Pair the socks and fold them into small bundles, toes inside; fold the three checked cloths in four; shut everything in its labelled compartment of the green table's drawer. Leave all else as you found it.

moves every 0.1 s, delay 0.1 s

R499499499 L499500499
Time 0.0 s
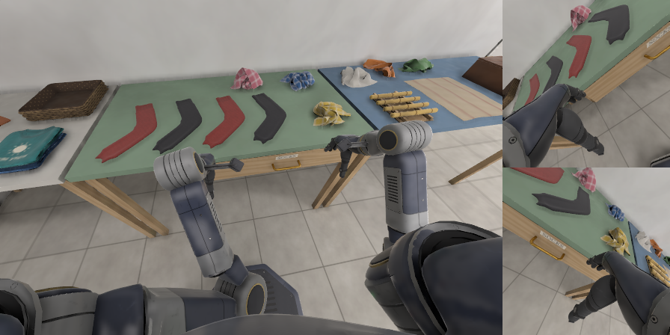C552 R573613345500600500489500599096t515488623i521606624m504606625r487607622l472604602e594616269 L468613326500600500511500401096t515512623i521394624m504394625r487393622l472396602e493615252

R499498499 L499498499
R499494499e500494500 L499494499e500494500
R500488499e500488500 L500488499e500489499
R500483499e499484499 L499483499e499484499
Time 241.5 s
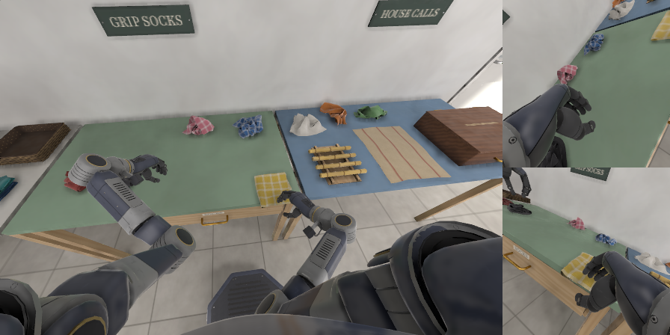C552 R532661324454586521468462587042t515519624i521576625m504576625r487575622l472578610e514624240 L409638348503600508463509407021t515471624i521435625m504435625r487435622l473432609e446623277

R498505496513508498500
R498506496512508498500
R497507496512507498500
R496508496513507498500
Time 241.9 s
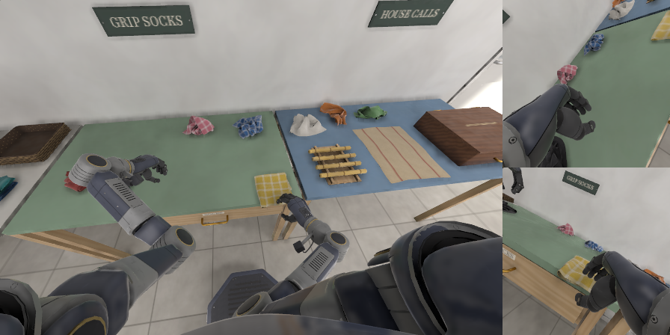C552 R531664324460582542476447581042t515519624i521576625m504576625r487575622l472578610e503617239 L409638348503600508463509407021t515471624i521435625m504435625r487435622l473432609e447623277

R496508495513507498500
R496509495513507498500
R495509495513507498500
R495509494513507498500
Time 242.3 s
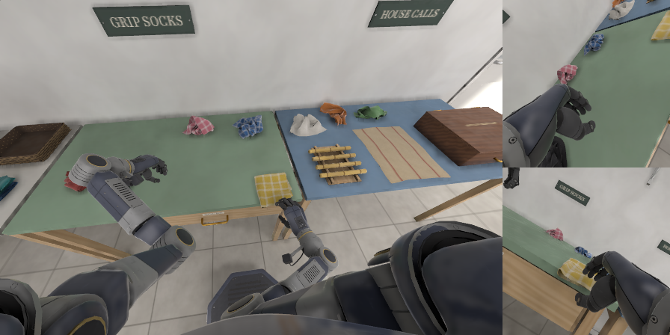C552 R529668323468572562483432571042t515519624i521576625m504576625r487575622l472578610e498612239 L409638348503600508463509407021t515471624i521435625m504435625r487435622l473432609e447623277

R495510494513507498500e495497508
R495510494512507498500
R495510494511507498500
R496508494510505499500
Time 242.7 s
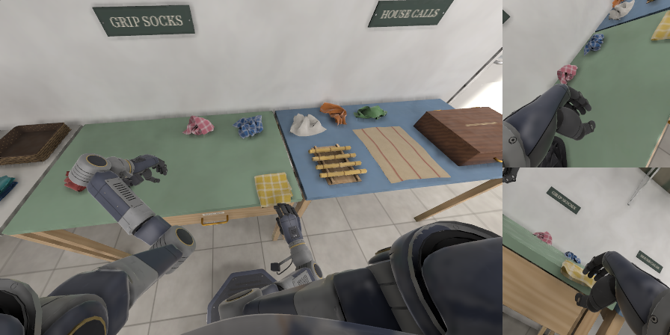C552 R527671321478560577488420559042t515519624i521576625m504576625r487575622l472578610e496611241 L409638348503600508463509407021t515471624i521435625m504435625r487435622l473432609e447623277

R498506495507504499500
R499503497
R500500499501500500500
hold
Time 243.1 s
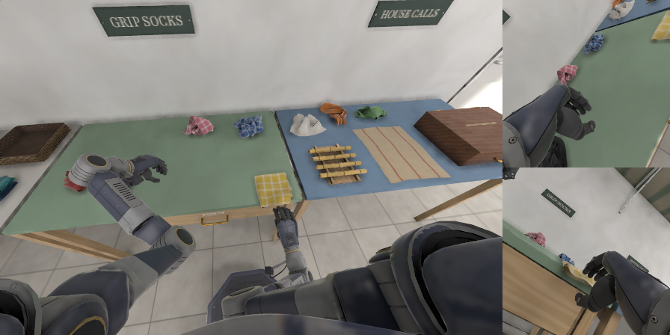C552 R526673320484553583489415552042t515519624i521576625m504576625r487575622l472578610e497612243 L409638348503600508463509407021t515471624i521435625m504435625r487435622l473432609e447623277

hold
R499500508500501500500
R497500517e500501499
R495499524499502500500e501501496
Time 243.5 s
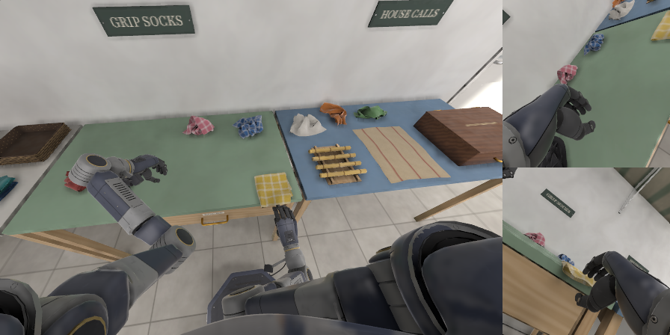C552 R526673323484553583490415552042t515519624i521576625m504576625r487575622l472578610e497612243 L409638348503600508463509407021t515471624i521435625m504435625r487435622l473432609e447623277

R495498528498502500500e502501496
R495497525498502500500e503501496
R496497518498503499500e500500498
R498495510e497497500
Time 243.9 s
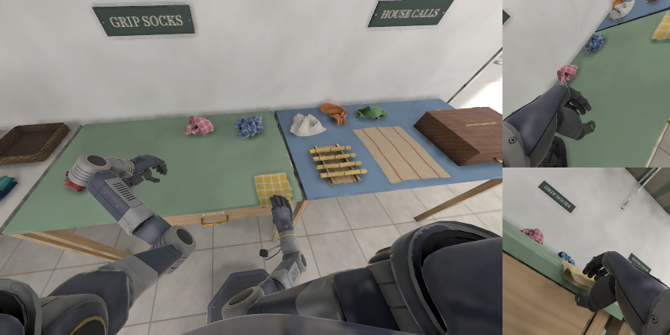C552 R523673334486555582491417555042t515519624i521576625m504576625r487575622l472578610e498613241 L409638348503600508463509407021t515471624i521435625m504435625r487435622l473432609e447623277

R500491504500501500500e496496500
R501487500
R500484499
R501485499
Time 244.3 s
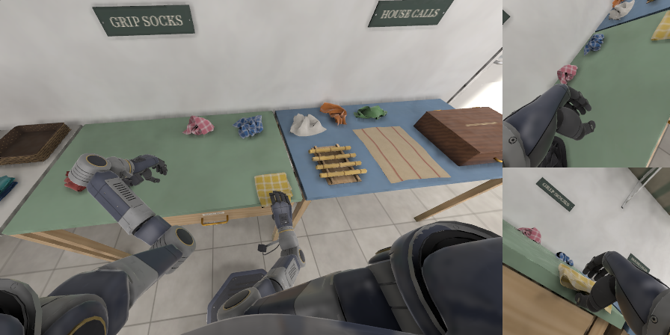C552 R523668336488556582492417555042t515519624i521576625m504576625r487575622l472578610e497611241 L409638348503600508463509407021t515471624i521435625m504435625r487435622l473432609e447623277

R501487500
R500490503
R499494507
R500497508
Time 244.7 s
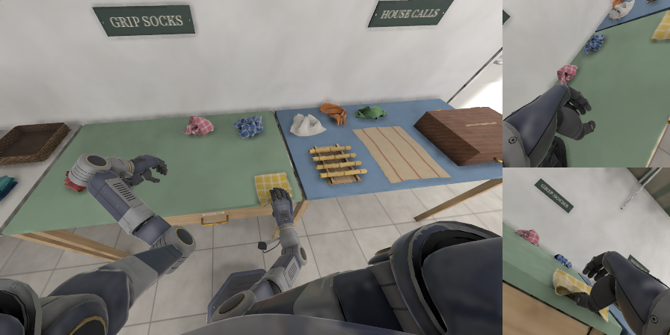C552 R523663337488556582492417555042t515519624i521576625m504576625r487575622l472578610e495609239 L409638348503600508463509407021t515471624i521435625m504435625r487435622l473432609e447623277

R500499506
R500499503
hold
hold
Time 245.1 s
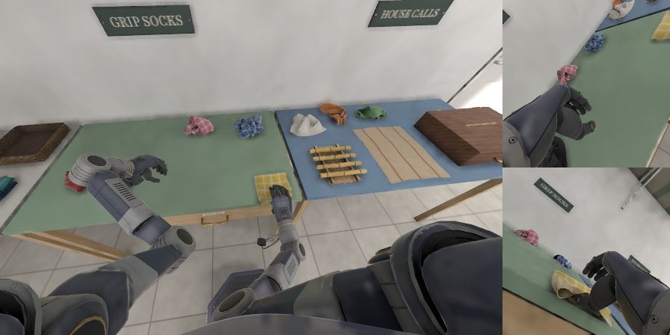C552 R522663339488556582492417555042t515519624i521576625m504576625r487575622l472578610e495609240 L409638348503600508463509407021t515471624i521435625m504435625r487435622l473432609e447623277

R501501498t500503500i500496500m500496500r500496500l500497500
R501502498t500504500i500495500m500495500r500495500
R501502498t500504500i500495500m500495500r500495500l500497500
R501502498t500504500i500495500m500495500r500495500l500496500
R501502498t500503500i500495500m500495500r500495500l500496500
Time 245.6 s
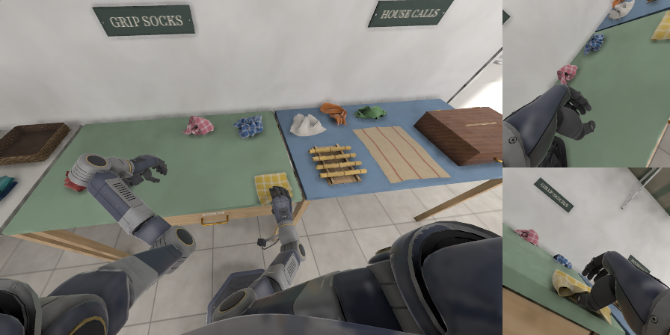C552 R523664339488556582492417555034t515522624i521571625m504571625r487571622l472575610e495609240 L409638348503600508463509407021t515471624i521435625m504435625r487435622l473432609e447623277

R501502498t500503500i500495500m500495500r500495500l500496500
R501502498t500503500i500495500m499495500r500495500l500495500
R501501498t500504500i500495500m499495500r500495500l500495500
R501501498t499504500i500495500m500495500r500495500l500494500
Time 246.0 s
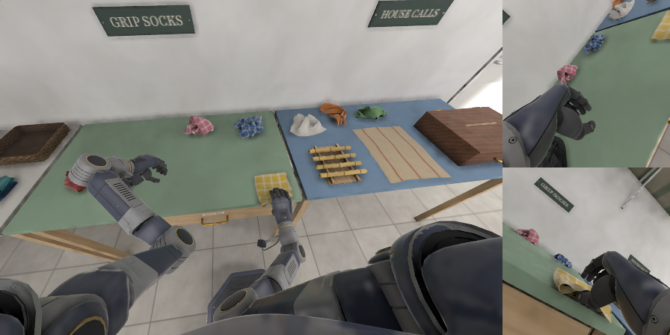C552 R523665338488556582492417555024t516526624i521565625m504565625r487565622l472570610e495610241 L409638348503600508463509407021t515471624i521435625m504435625r487435622l473432609e447623277

R501502498t499504500i500495500m500495500r500495500l501494500
R501502498t500504500i500495500m500495500r500494500l501494500
R501502498t500504500i500495500m500494500r500494500l500494500
R501502498t500504500i500494500m500494500r500494500l500494500
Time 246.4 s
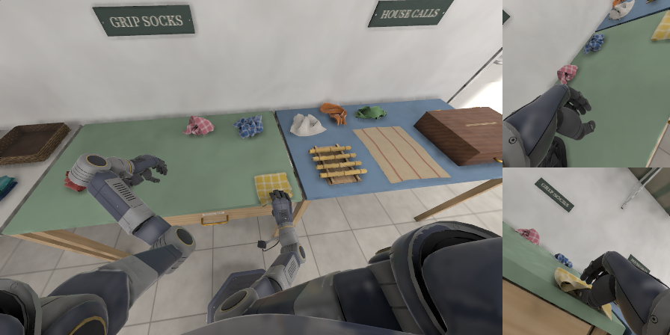C552 R523665338488556582492417555013t515530624i521559626m504559626r487558622l473562610e496610241 L409638348503600508463509407021t515471624i521435625m504435625r487435622l473432609e447623277

R501502498t500504500i500494500m500494500r500494500l500494499
R501502498t500505500i500494499m500494499r500494500l500494499
R501502498t500505500i500494499m500494500r500495500l500494500
Rt500505500i500495499m500495500
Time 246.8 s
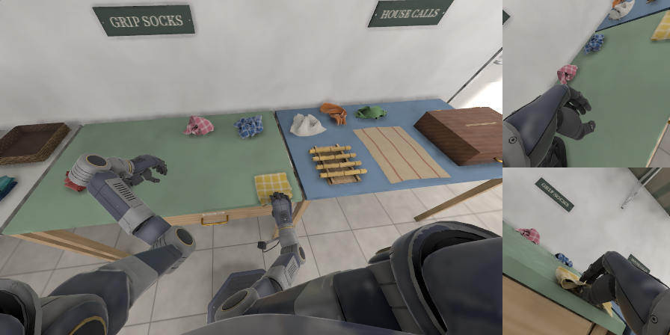C552 R523667337488556582492417555002t515535624i521552626m504551626r487550622l472555609e496610241 L409638348503600508463509407021t515471624i521435625m504435625r487435622l473432609e447623277

Rt500507500l500496500
Rt501509498i500495499m501496498
Rt502523492i499488496m501492496
Rt504534484i498481491m501489493
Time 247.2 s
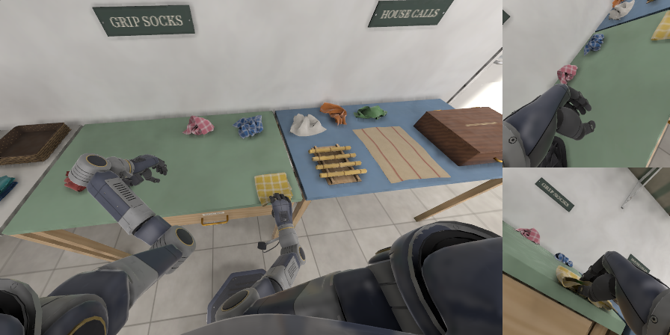C552 R523667337488556582492417555000t515535626i521551626m503550627r487548622l472549609e496611241 L409638348503600508463509407021t515471624i521435625m504435625r487435622l473432609e447623277

R500498500t504537482i497479490m501487493
R500494503499500500500
R499490506
R499487509499500500500t503534483
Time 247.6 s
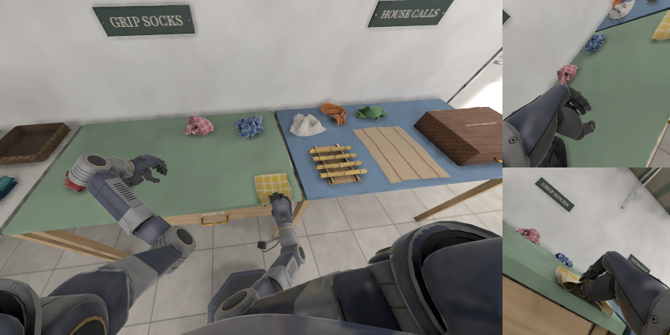C552 R523666338488556582492417556000t516538625i521551626m508550627r487548622l472549609e495610240 L409638348503600508463509407021t515471624i521435625m504435625r487435622l473432609e447623277

R499485511498500500500
R498485511498500500500
R497486512498500500500
R498487514497500499500
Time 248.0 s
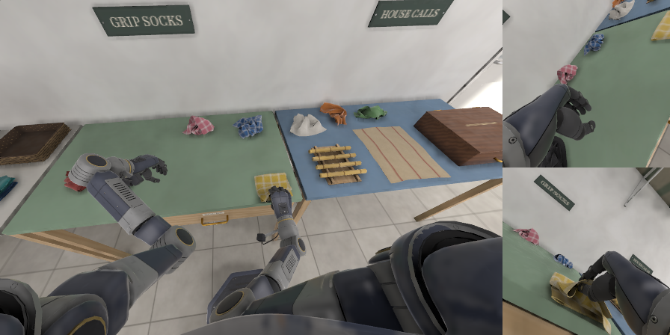C552 R522660342488559580491419558000t517538625i521551626m508550627r487547622l472549609e494608240 L409638348503600508463509407021t515471624i521435625m504435625r487435622l473432609e447623277

R498487514497501499500e502501495
R497488514497501500500e504504493
R498490512498500500500e503503498
R499492509498500499500e501501503
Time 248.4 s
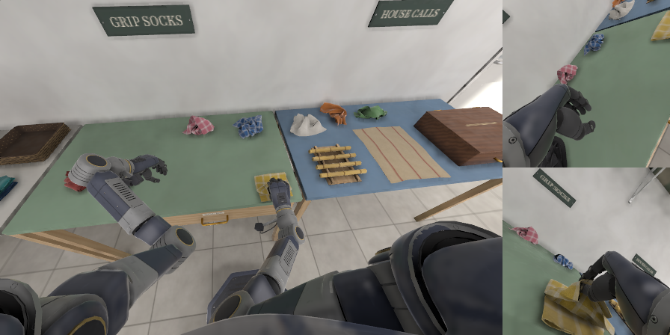C552 R520655349489563577491422562000t517538625i521551626m508550627r487547622l472549609e494608239 L409638348503600508463509407021t515471624i521435625m504435625r487435622l473432609e447623277

R500496505
R500498501
hold
hold
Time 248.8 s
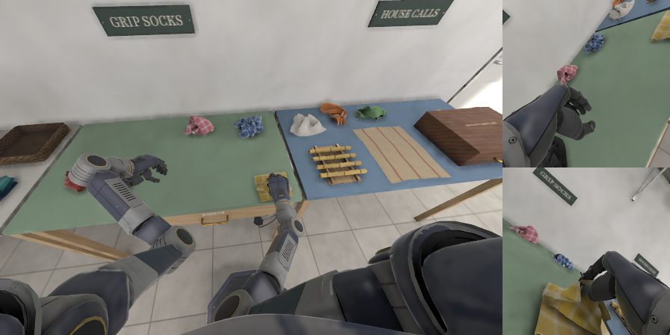C552 R520653352489564576490423564000t517538625i521551626m508550627r487547622l472549609e494608239 L409638348503600508463509407021t515471624i521435625m504435625r487435622l473432609e447623277

hold
hold
R501500500
hold
hold
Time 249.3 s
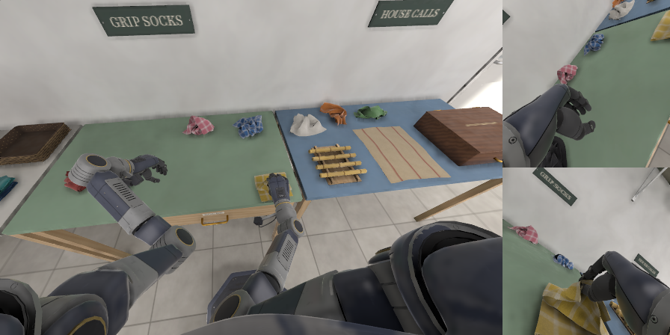C552 R520653352489564576490423563000t517538625i521551626m508550627r487547622l472549609e494608239 L409638348503600508463509407021t515471624i521435625m504435625r487435622l473432609e447623277

hold
R500495503499499500500
R499491508497499500500
R499487513496500500500
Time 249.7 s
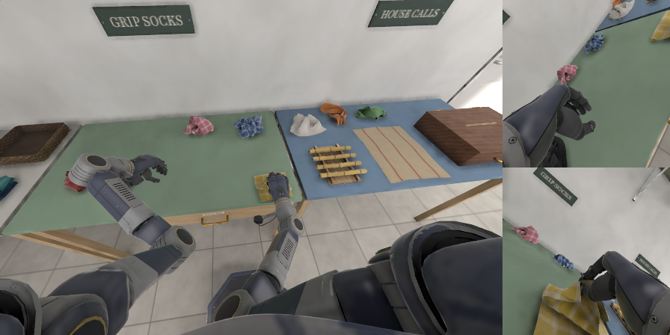C552 R520652353489565575490424564000t517538625i521551626m508550627r487547622l472549609e494608239 L409638348503600508463509407021t515471624i521435625m504435625r487435622l473432609e447623277

R499484516495500499500e504505504
R498483519494499499500e508510504
R498483520494499499500e507509509
R498484521495500499500e502504516
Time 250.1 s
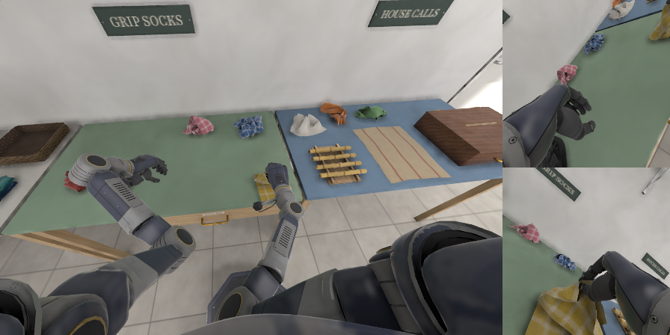C552 R518645361489572569488430571000t517538625i521551626m508550627r487547622l472549609e496610241 L409638348503600508463509407021t515471624i521435625m504435625r487435622l473432609e447623277

R497487521494500499500e497499522
R497489522493500499500e492493528
R498489523493500499500e494493529
R499491521494500499500e518517516
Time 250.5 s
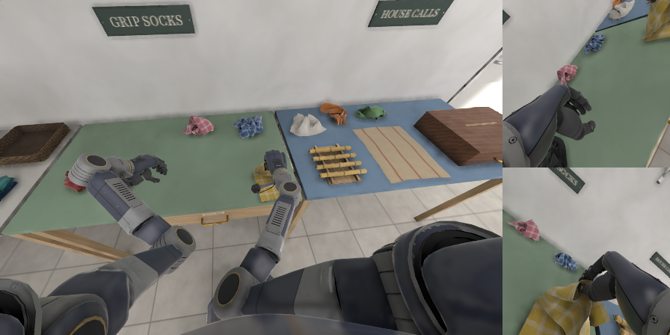C552 R517640371490578561487438577000t517538625i521551626m508550627r487547622l472549609e495610250 L409638348503600508463509407021t515471624i521435625m504435625r487435622l473432609e447623277

R499494513496500499500e539537500
R500497504498500500500e540534494
Re525518496
hold
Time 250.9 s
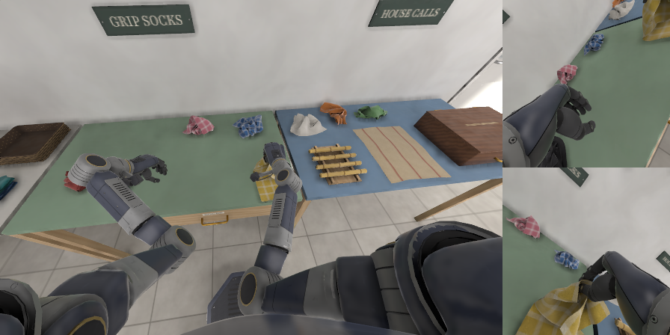C552 R517638376491582557486443581000t517538625i521551626m508550627r487547622l472549609e506620252 L409638347503600508463509407021t515471624i521435625m504435625r487435622l473432609e446623277

R499500499
hold
hold
hold
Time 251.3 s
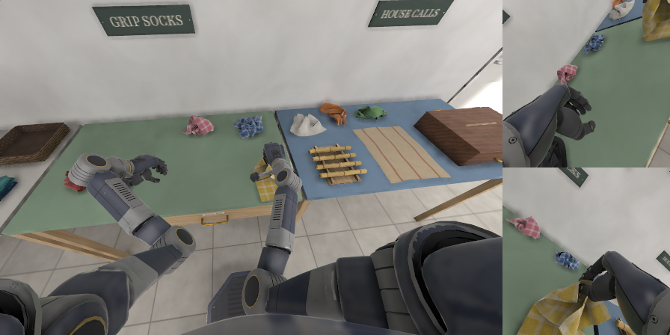C552 R517639376491582557487442581000t517538625i521551626m508550627r487547622l472549609e509622252 L409638347503600508463509407021t515471624i521435625m504435625r487435622l473432609e447623277

hold
hold
hold
hold
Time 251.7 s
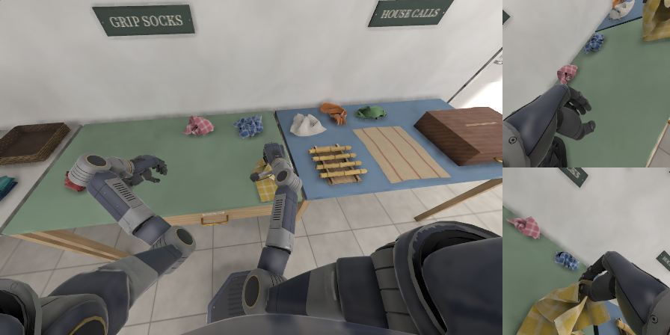C552 R517639376491582557487442581000t517538625i521551626m508550627r487547622l472549609e508622252 L409638347503600508463509407021t515471624i521435625m504435625r487435622l473432609e447623277

hold
hold
hold
hold
hold
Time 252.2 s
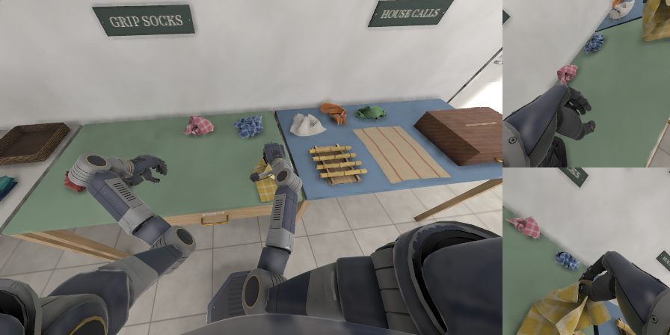C552 R517639376491582557487442581000t517538625i521551626m508550627r487547622l472549609e508622252 L409638347503600508463509407021t515471624i521435625m504435625r487435622l473432609e447623277

hold
hold
hold
hold
R501500498
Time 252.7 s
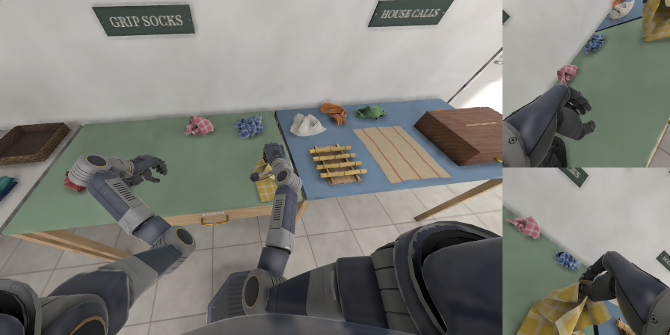C552 R517639376491582557487442581000t517538625i521551626m508550627r487547622l472549609e508622252 L409638347503600508463509407021t515471624i521435625m504435625r487435622l473432609e447623277

R502501497
R503502496
R504503495500499500500e509506497
R505504494e513508496
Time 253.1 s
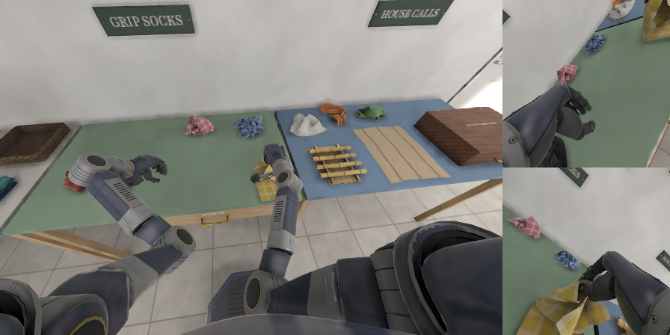C552 R517639375490582557486442581000t517538625i521551626m508550627r487547622l472549609e509622251 L409638347503600508463509407021t515471624i521435625m504435625r487435622l473432609e447623277

R505505492499499500500e514508494
R506506491499499500500e516508493
R508506490499498500500e519509492
R509505490e521510492
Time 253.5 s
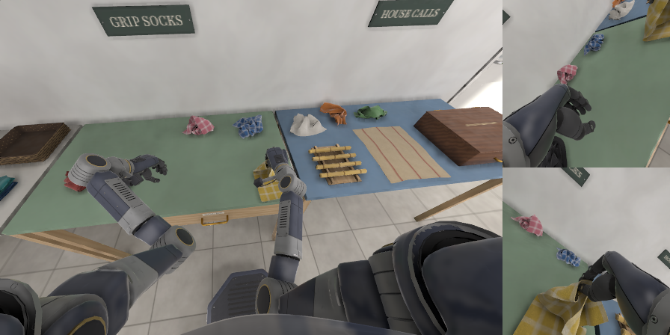C552 R519642372490582556485443581000t517538625i521551626m508550627r487547622l472549609e516626248 L409638348503600508463509407021t515471624i521435625m504435625r487435622l473432609e447623277

R510505489499498500500e524510491
R511504488e526509491
R512502489499498500500e527508492
R512501490499498500500e525506494
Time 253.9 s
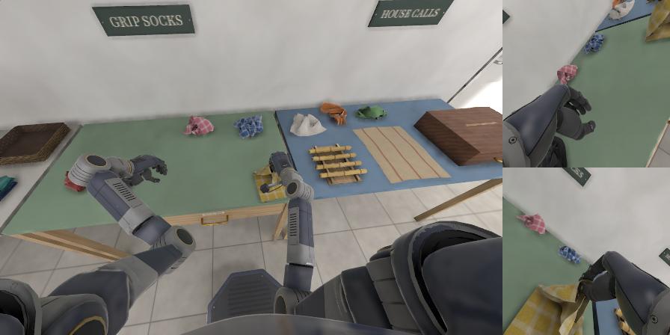C552 R524644367488583555483444581000t517538625i521551626m508550627r487547622l472549609e526630243 L409638348503600508463509407021t515471624i521435625m504435625r487435622l473432609e446623277

R512499490498498500500e521505495
R513496490e518504496
R514494490499498499500e508502498
R511494492499498499500e491498501
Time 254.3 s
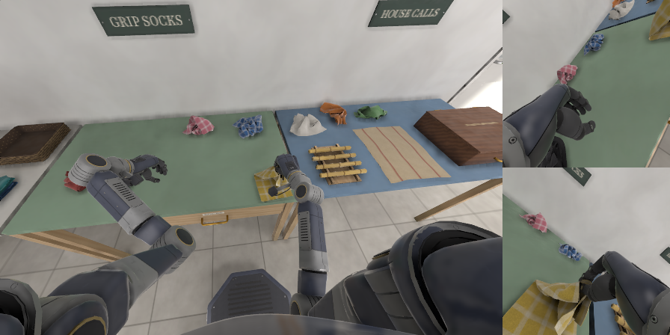C552 R529643363487584553480446582000t517538625i521551626m508550627r487547622l472549609e535632241 L409638348503600508463509407021t515471624i521435625m504435625r487435622l473432609e446623277

R507496495e476494505
R506494496499499500500e469492509
R508490495499498500500e485496509
R508488495499498499500e519506502
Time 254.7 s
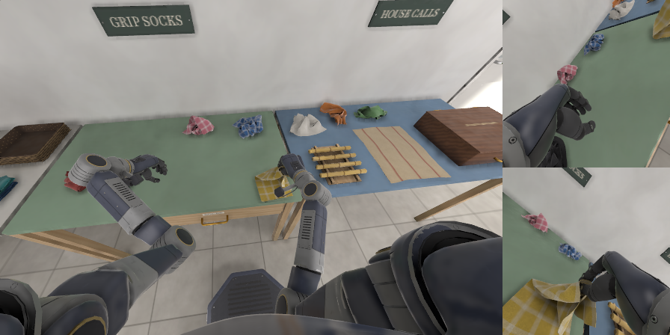C552 R532641361486585551479447582000t517538625i521551626m508550627r487547622l472549609e527630242 L409638348503600508463509407021t515471624i521435625m504435625r487435622l473432609e447623277

R507488495499498500500e541511498
R506488496499499500500e532507501
R504490497499499500500e503501505
R502493497499499500500e478496509
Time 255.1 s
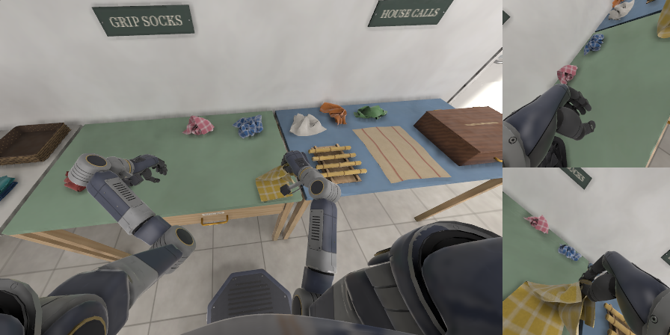C552 R534636360486586549476449582000t517538625i521551626m508550627r487547622l472549609e536633243 L409638348503600508463509407021t515471624i521435625m504435625r487435622l473432609e446623277

R501493498e483497508
R501493498e515503501
R503492498500499500500e542507497
R503489498e548506500
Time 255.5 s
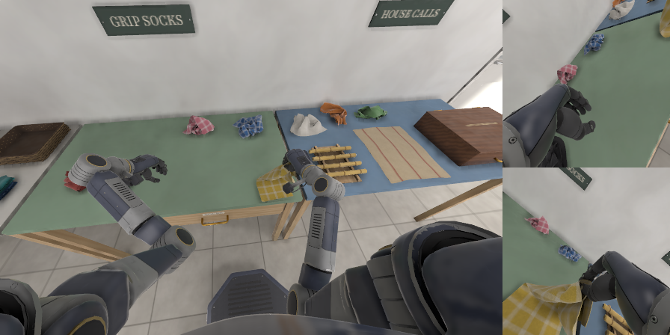C552 R536633359485586548475449583000t517538625i521551626m508550627r487547622l472549609e535632245 L409638348503600508463509407021t515471624i521435625m504435625r487435622l473432609e447623277

R502489498500499500500e549503502
R500490498e552499503
R500488497499498500500e554495507
R499481496499497500500e552492513
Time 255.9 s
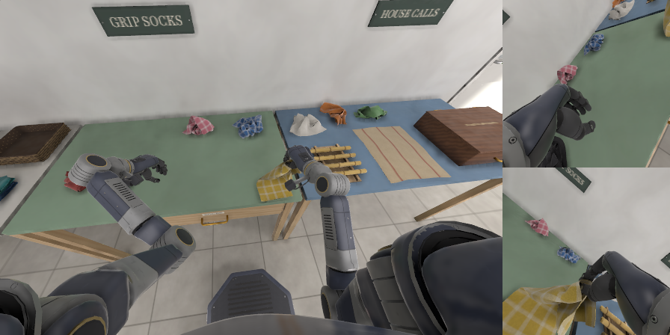C552 R536628359485587548474450582000t517538625i521551626m508550627r487547622l472549609e556634245 L409638348503600508463509407021t515471624i521435625m504435625r487435622l473432609e446623277

R498475495499497500500e548489519
R496472495499497499500e545486524
R492470494499497499500e541482527
R490470494499497500500e536480529
